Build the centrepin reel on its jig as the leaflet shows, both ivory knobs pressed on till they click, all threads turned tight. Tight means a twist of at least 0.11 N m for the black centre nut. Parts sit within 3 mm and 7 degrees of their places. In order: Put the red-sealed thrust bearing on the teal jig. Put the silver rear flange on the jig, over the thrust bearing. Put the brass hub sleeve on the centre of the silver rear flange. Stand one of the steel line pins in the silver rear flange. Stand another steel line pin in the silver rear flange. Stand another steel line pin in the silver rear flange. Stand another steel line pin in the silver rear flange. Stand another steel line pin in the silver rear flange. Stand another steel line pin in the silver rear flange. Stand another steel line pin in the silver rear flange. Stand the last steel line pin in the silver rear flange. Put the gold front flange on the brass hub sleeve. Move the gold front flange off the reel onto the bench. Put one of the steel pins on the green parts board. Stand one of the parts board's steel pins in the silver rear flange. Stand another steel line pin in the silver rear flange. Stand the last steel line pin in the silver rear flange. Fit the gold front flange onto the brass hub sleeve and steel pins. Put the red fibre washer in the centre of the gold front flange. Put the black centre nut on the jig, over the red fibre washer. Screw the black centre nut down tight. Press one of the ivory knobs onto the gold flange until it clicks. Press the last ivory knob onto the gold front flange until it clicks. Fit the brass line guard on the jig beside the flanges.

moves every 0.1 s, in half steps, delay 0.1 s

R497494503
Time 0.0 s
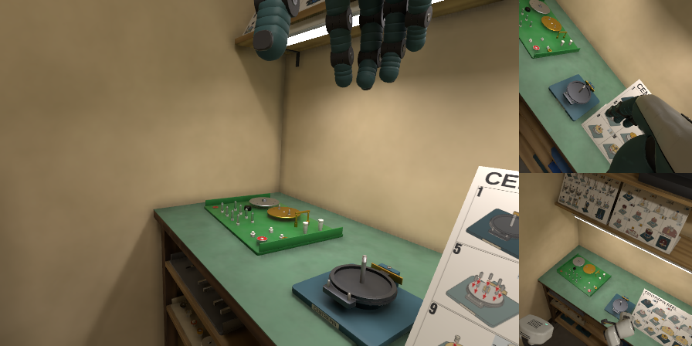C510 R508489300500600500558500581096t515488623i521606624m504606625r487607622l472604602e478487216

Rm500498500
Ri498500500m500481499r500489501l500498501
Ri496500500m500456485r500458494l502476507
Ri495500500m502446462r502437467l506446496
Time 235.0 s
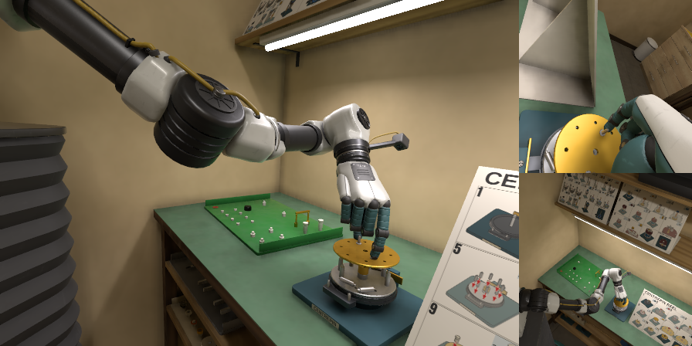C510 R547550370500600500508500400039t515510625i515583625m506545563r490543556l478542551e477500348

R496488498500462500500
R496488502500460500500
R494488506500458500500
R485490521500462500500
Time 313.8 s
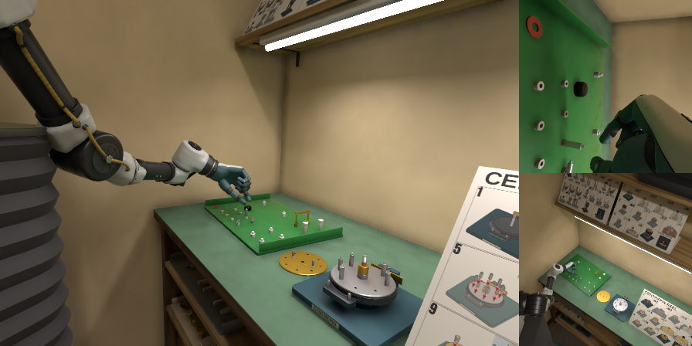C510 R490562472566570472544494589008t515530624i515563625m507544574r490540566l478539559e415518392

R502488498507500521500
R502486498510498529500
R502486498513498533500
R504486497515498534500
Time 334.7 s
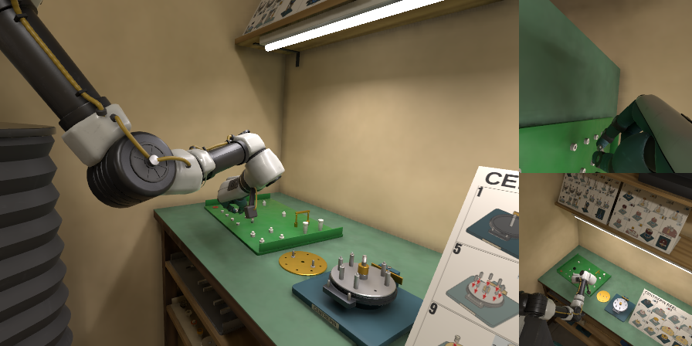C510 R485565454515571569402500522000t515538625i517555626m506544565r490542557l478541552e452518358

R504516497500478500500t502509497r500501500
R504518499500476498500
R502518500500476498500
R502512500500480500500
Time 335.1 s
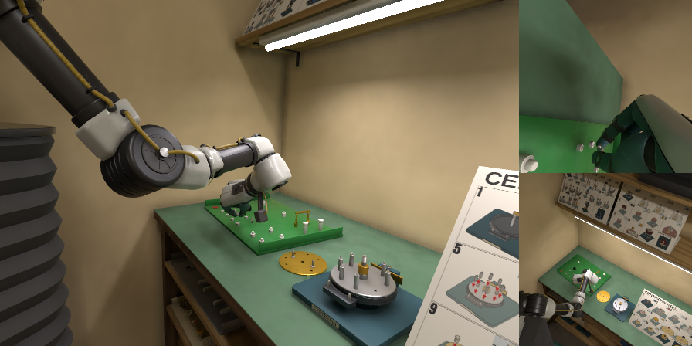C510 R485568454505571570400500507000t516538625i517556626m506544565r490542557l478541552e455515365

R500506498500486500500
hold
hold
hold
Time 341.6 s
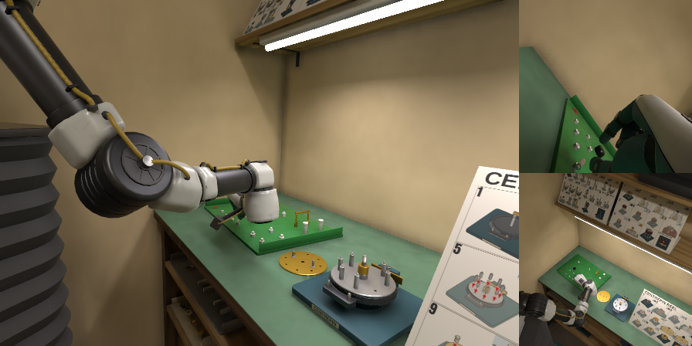C510 R485565454500571571458436564009t515530625i515564626m507544574r490540566l479540559e452520345

R496494501500530530500
R496496501502532530500
R496496501502532528500
R498496500500530528500
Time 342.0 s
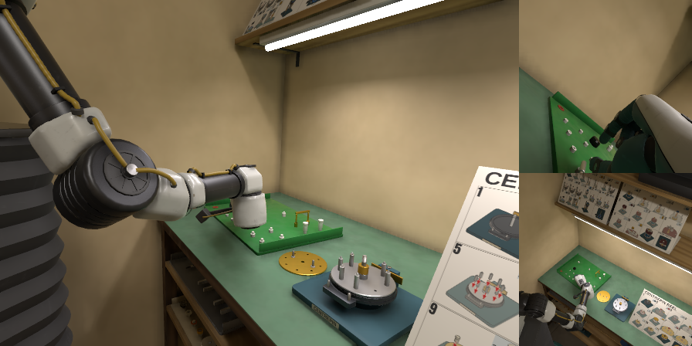C510 R485565454500571571485430570009t515530625i515564626m507544574r490540566l479540559e448522341

R498494500500530528500
R498494500500530528500
R496496501500530530500
R498496500500530530500
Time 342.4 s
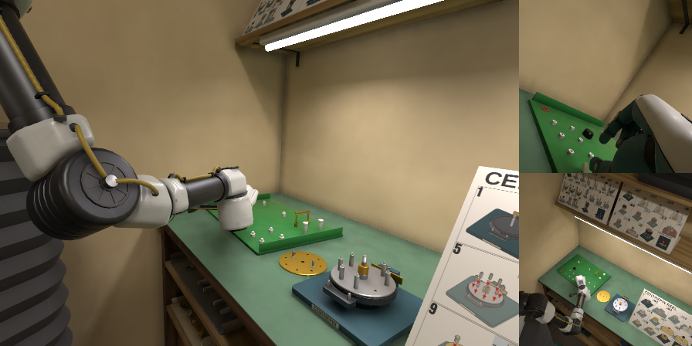C510 R485565454500571571513430570009t515530625i515564626m507544574r490540566l479540559e442525338

R498494502500530528500
R498494500500532528500
R498494500500532528500
R496496501500530528500
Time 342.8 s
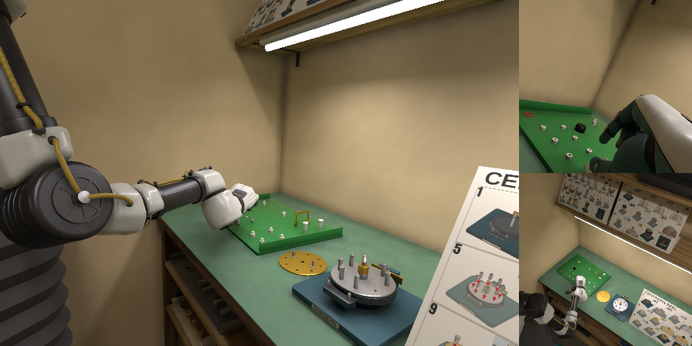C510 R485564454500571571541435565009t515530625i515564626m507544574r490540566l479540559e432529339

R498496502500528526500
R498498502500528526500
R498498500500528526500
R498498500500528528500
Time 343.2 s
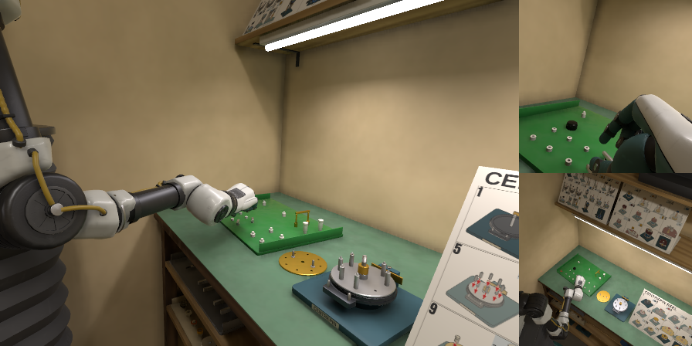C510 R485564454500571571563445555009t515530625i515564626m507544574r490540566l479540559e422531344

R498498500500530526500
R498496502500530528500
R498498502500532528500
R500496502502532530500
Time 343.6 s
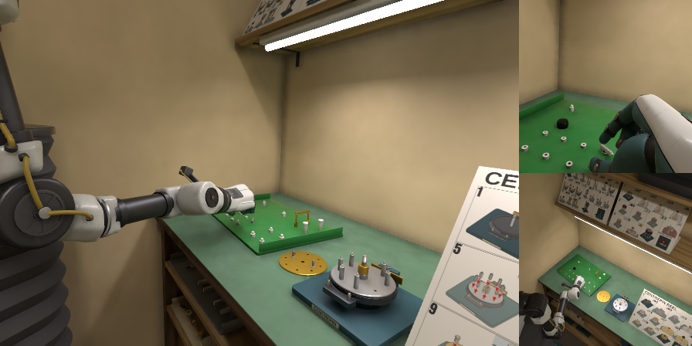C510 R485564454500571571581459541009t515530625i515564626m507544574r490540566l479540559e418532347

R498498500500532530500
R498496500500530530500
R498496500500530530500
R498498500500530528500
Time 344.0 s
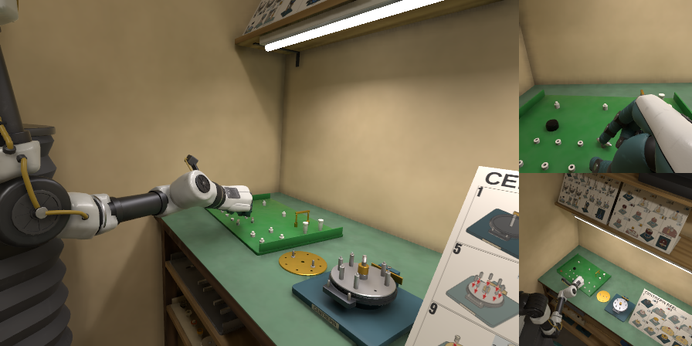C510 R485564454501571571595477522009t515530625i515564626m507544574r490540566l479540559e415532350

R498500502500530528500
R498502502500528526500
R498506500501524524500
R498514500500514514500
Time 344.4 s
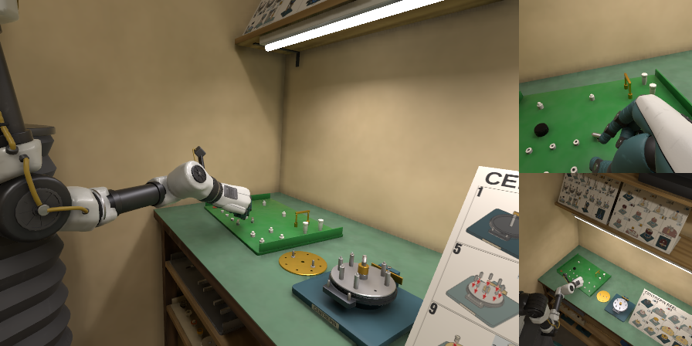C510 R485565454501571571600495503009t515530625i515564626m507544574r490540566l479540559e413532354

R498518500499506506500
R498512500
R498504500500500500500
hold
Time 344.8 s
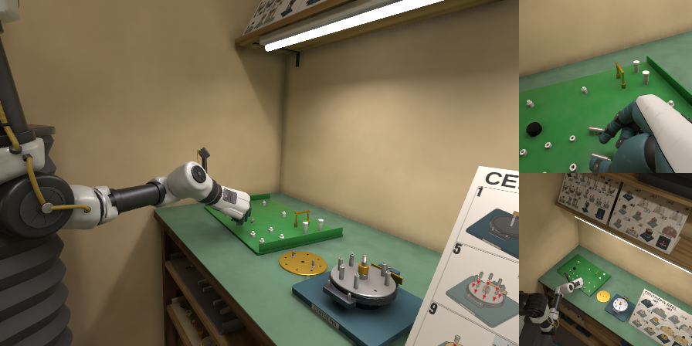C510 R485568454501571571600500499009t515530625i515564626m507544574r490540566l479540559e413532355

hold
hold
R500500500500502500500
R502504500
R502508500500502500500
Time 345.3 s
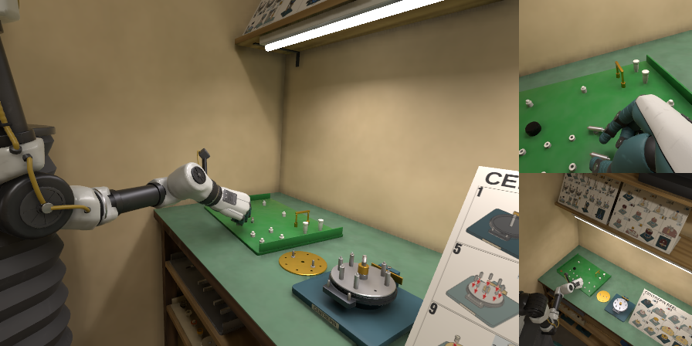C510 R485568454502571571600500498009t515530625i515564626m507544574r490540566l479540559e413532355

R500510500
R498510500
R498510500
R498510500
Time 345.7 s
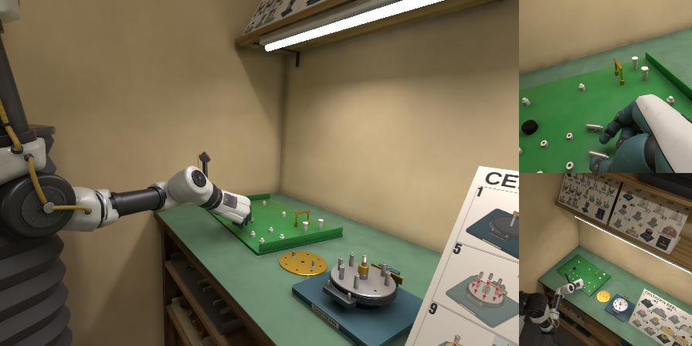C510 R486571454502571571600500497009t515530625i515564626m507544574r490540566l479540559e413532355

R498508500
R498506500
R498506500
R498504500
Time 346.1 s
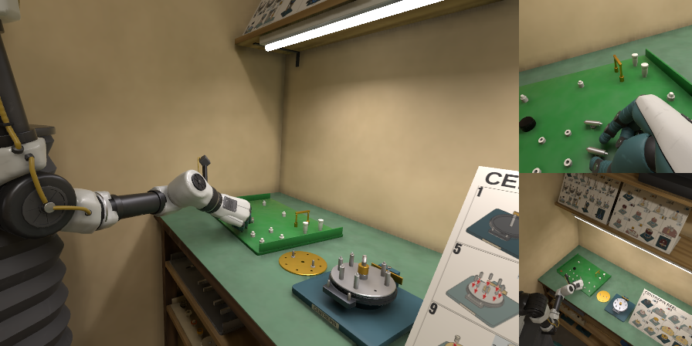C510 R485573454502571571600500497009t515530625i515564626m507544574r490540566l479540559e413532356

R498502500
hold
R500500500
hold
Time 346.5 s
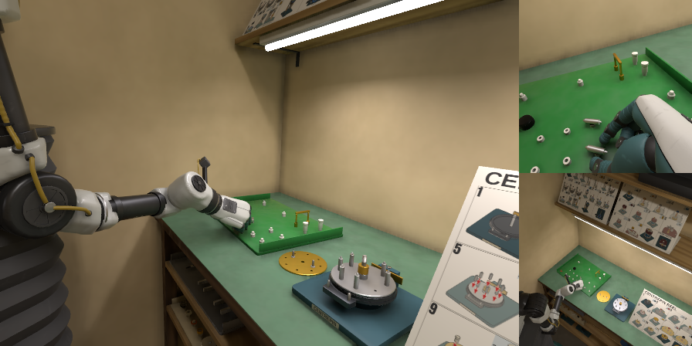C510 R486574454502571571600500497009t515530625i515564626m507544574r490540566l479540559e413532356

R498498500
hold
Rt500506500i501493500
hold
Rt500506499i501492499
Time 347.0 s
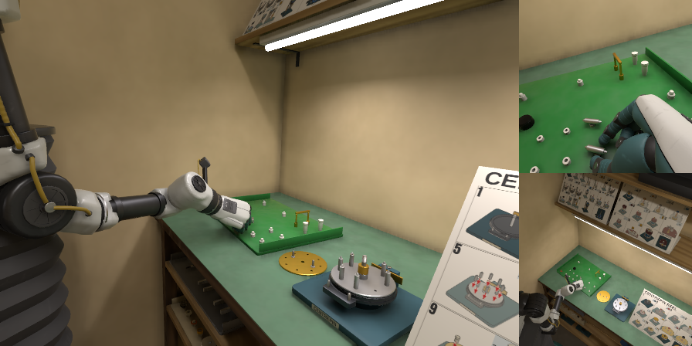C510 R486574454502571571600500497002t515534625i516559626m507544574r490540566l479540559e413532356

Rt499506499i500493499
Rt499503500i500495500
Rt500504499i500496498m500500499
Rt501507497i501492496m500500497r500500497l500500498
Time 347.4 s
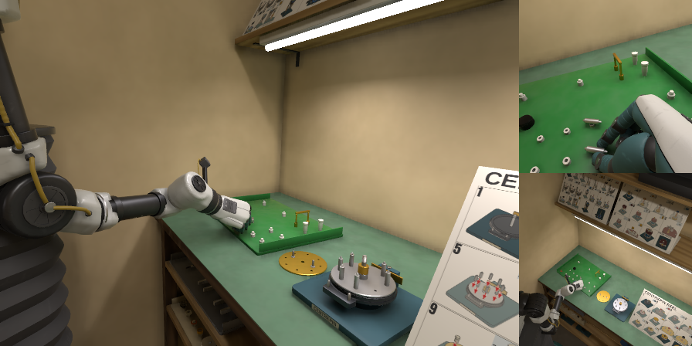C510 R486574454502571571600500497000t515536625i516555626m507544574r490540566l479540559e413532356

Ri501493497
Rt501509498i501491498m500500497r500500497l501500497
Rm500500497r500500497
Rm500500497r500500497l501500498
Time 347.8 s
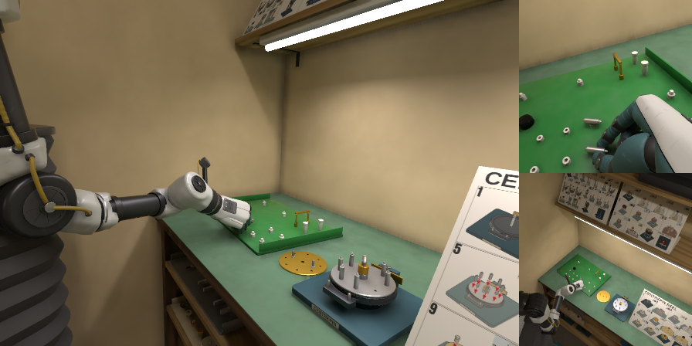C510 R485574454502571571600500497000t515537625i516555626m507544570r490540562l479540556e413532356

Rm500500497r500500497l500500498
hold
Rm500500497r500501498l500501498
R500500500
hold
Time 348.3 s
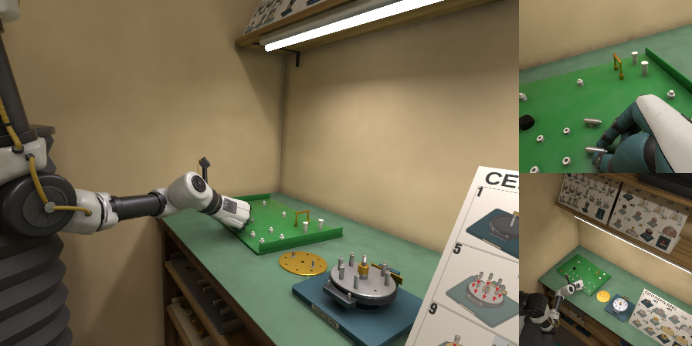C510 R486574454502571571600500497000t515537625i516555626m507544565r490541559l479541553e413532356

Rr499501499l500501499
hold
hold
R498494502
R498488502
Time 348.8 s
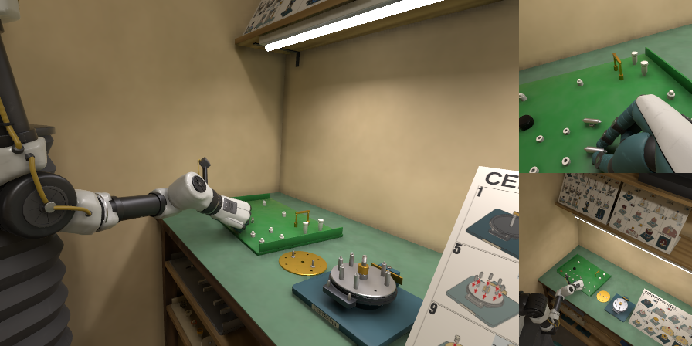C510 R486574454502571571600500497000t515537625i516555626m507544565r490541558l478542552e413532356

R498480502
R498476500
R498474500
R498472500
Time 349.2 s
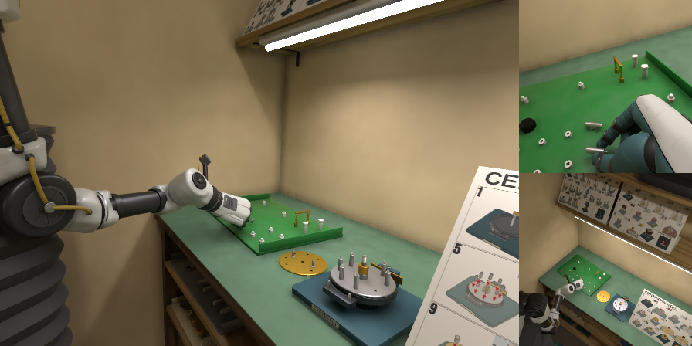C510 R486571454502571571600500497000t515537625i516555626m507544565r490541558l478542552e413532355

R498468500
R498468500
R496480501
R498490500
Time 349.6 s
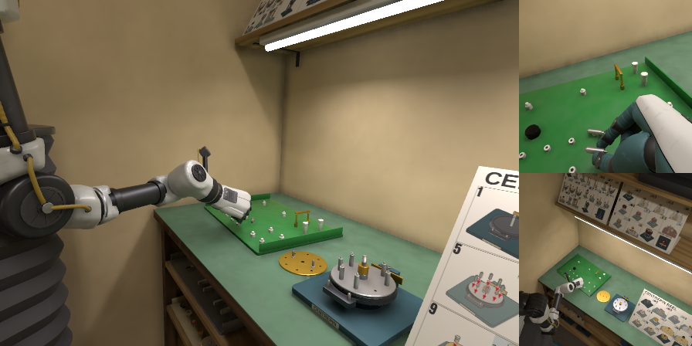C510 R486565454502571571600500497000t515537625i516555626m507544565r490541558l478542552e413532355

R498496500
hold
hold
R499490504496500499500
R501482508491500495500
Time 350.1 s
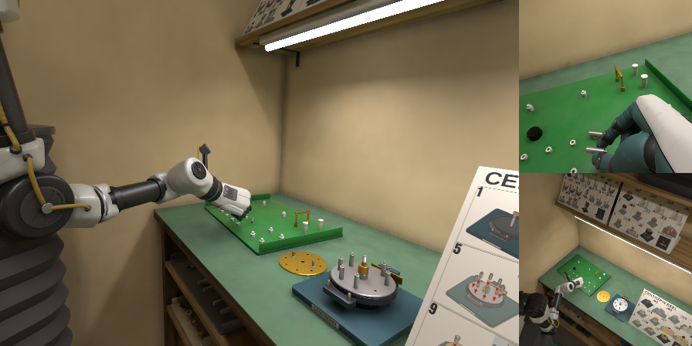C510 R486565454502571570600500497000t515537625i516555626m507544565r490541558l478542552e413532356

R502468516484498490500
R505462520476496485500
R506452525469494484500
R506450527467492482500
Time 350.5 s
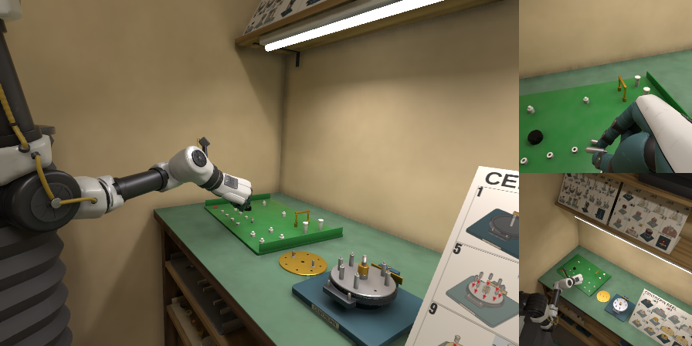C510 R487559457507580559600491500000t515537625i516555626m507544565r490541558l478542552e413531363

R506448527465492483500
R506454525463492481500
R503456524463492483500
R503462522463492483500
